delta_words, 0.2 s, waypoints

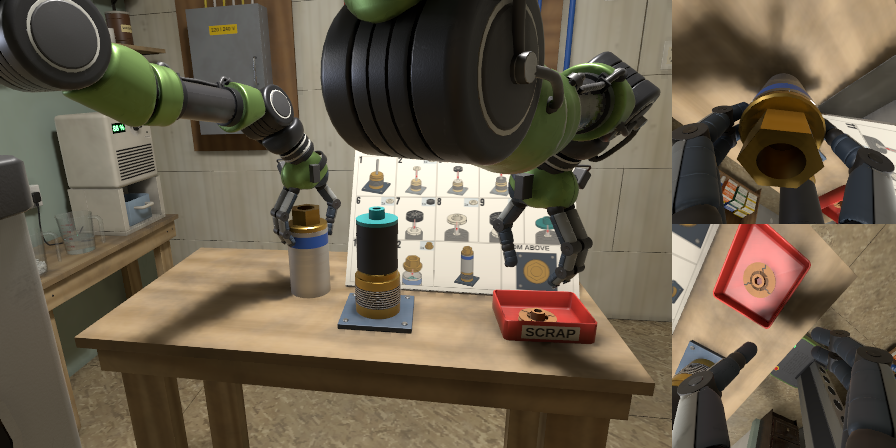R 265 246 583, 0 100 0, 51 0 -86, 59, tips 0 -39 145, 12 38 146, -12 38 146. L -63 258 813, -1 100 0, 84 1 55, 69, tips 0 43 145, 12 -44 147, -12 -43 147. Base. Camera 1177, -1 29 96, 100 4 0

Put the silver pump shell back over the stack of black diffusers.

R left 1 tipaway 0 open 1t500500500i500500500m500501500 L up 60 tipaway 0 close 14t500470493i500524496m500524496 B500500500
